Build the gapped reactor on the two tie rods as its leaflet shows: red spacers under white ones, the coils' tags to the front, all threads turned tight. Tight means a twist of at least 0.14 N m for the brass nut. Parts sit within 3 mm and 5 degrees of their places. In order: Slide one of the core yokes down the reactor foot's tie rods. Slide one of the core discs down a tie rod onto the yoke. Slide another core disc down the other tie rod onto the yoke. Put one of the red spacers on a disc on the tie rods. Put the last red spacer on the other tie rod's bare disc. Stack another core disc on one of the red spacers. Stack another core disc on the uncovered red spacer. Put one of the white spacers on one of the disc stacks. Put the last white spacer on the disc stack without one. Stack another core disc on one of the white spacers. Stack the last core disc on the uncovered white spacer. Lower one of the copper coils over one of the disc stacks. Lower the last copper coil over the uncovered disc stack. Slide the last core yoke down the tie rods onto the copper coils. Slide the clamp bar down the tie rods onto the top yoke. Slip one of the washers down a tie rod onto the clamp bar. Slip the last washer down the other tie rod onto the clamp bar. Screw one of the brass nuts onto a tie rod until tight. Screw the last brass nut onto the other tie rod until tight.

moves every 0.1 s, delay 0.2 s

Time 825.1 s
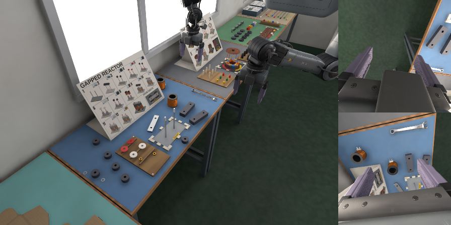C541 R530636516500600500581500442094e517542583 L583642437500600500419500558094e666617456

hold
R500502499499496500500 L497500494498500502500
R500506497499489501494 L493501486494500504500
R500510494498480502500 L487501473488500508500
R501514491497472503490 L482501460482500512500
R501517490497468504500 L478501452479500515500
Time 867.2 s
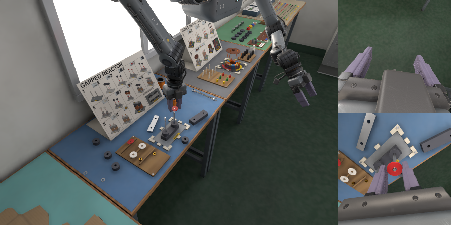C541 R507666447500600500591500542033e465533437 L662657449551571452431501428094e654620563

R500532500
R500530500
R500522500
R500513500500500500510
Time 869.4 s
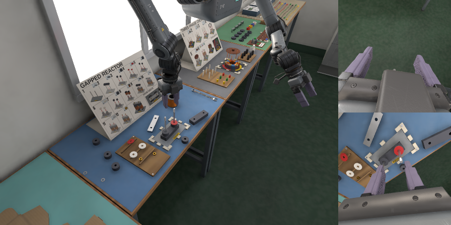C541 R501657445503600498590498544043e465519444 L662657449551571452431500428094e654620563

R459524483495494494500
R460526483494494494500
R461527483494494494503
R460527483494494494500
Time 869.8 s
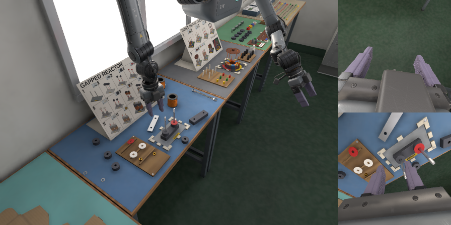C541 R486663439512599492586494551043e463521445 L662657449551571452431500428094e654620563

R460526483494495494500
R462525484494495495500
R466523485494495496500
R474517489496496497500
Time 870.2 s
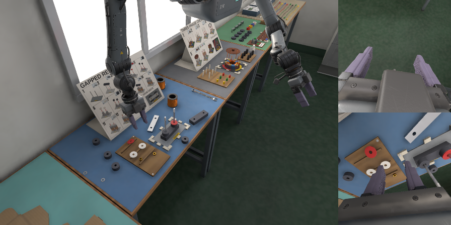C541 R466677430523596484579490560043e461535441 L662657449551571452431500428094e654620563

R483511493497498498500
R492506496
R498502499
R500500500500500500500
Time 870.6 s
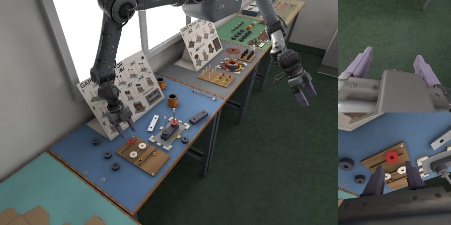C541 R454684425530593480575490566046e461549438 L662657449551571452431500428094e654620563

hold
hold
R502506498500500500497
R504513497
R506518496
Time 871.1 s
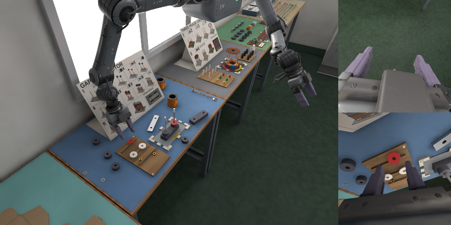C541 R454685425530593480575491566046e461550438 L662657449551571452431501428094e654620563

R506519496
R505515497
R503509498
R501504499
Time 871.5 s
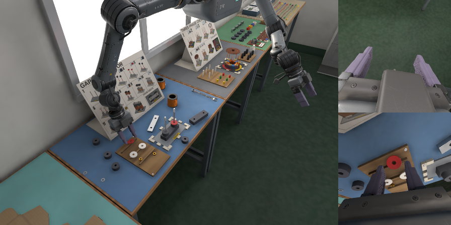C541 R456691424530593480574490566043e463557437 L662657449551571452431501428094e654620563

hold
R500500500500500500497
R500500500500500500496
hold
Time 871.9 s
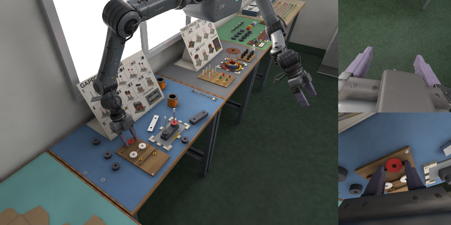C541 R457694423530593480575491566043e463559437 L662657449551571452431501428094e654620563

R500500500500500500497
hold
R500500500500500500497
hold
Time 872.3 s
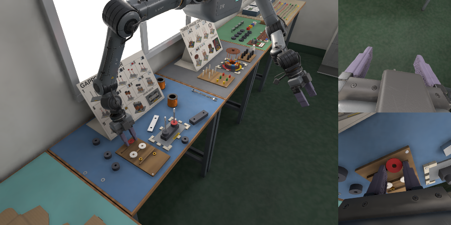C541 R457695423530593480575491566036e463559437 L662657449551571452431501428094e654620563

R500500500500500500497
hold
R500498500
R500491500
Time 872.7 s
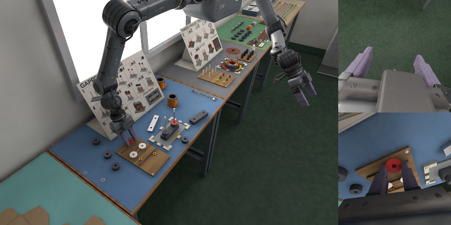C541 R457695423530593480575491566032e463559437 L662657449551571452431501428094e654620563

R500483500
R501471500
R504462501500500501500
R510460502501498503500
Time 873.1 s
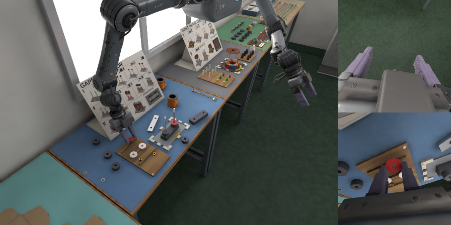C541 R457689423530593480575491566032e462555437 L662657449551571452431501428094e654620563

R519462504502497504500
R529468506503495506500
R536475508504494508500
R542482509505493510500
